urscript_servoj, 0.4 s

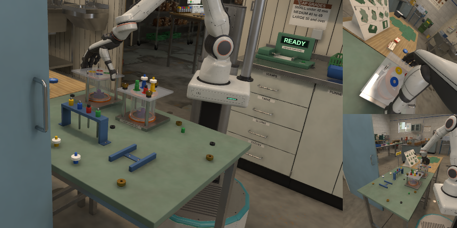R joints 61 16 118 -68 39 88, 256 -537 143, 2 -2 -100, -38 -93 1, 136, tips 23 -32 167, 30 161 170, 6 160 172, -17 159 169, -40 150 144. Torso joints 540. Base. Camera 1745 91 611, -92 -16 -37, -21 97 11
servoj([1.0624, 0.2781, 2.0616, -1.1833, 0.6748, 1.5411])
rq_move(0)
set_thumb([0.023, -0.032, 0.167])
set_index([0.030, 0.161, 0.170])
set_middle([0.006, 0.160, 0.172])
set_ring([-0.017, 0.159, 0.169])
set_little([-0.040, 0.150, 0.144])
set_torso([0.540])
set_base([0.000, 0.000, 0.0000])

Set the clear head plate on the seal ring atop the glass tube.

servoj([1.0613, 0.2191, 2.0405, -1.1044, 0.7340, 1.4067])
set_thumb([0.017, -0.019, 0.170])
set_index([0.030, 0.139, 0.177])
set_middle([0.007, 0.151, 0.174])
set_ring([-0.016, 0.146, 0.173])
set_base([0.000, 0.000, 0.0001])
